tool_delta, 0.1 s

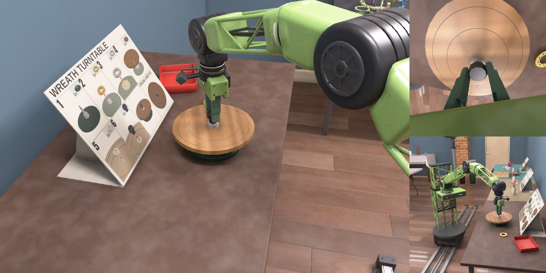R 4 608 904, 0 100 0, -32 0 95, 34. Base. Camera 702, -2 60 80, 100 3 0

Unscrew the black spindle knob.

R500500500500500459466 B500500500
